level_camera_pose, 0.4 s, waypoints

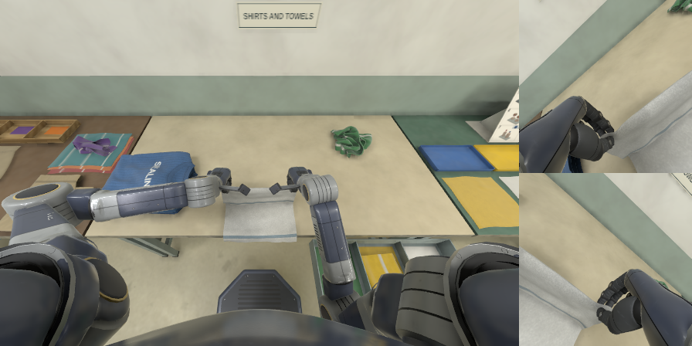R 121 564 334, -1 100 6, -6 -6 100, 2, tips 16 40 123, 22 56 125, 4 57 125, -13 50 122, -28 52 109. L -120 565 331, 1 100 6, -5 6 -100, 1, tips 14 -38 124, 21 -54 126, 4 -54 125, -13 -48 122, -28 -49 109. Base. Head 0 54. Camera 1516, 0 81 58, 100 0 0
R530641333499600506494494600002t500500500i500500500m500500500r500500500l500500500 L470641333501600506495506400001t500500500i500500500m500500500r500500500l500500500 B500500500 E500500

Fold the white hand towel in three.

R530641333499600506494494600000t501513495i499490496m501495498r500501500 L470641333501600506495506400000t503482493i499513495m500504498 E501500
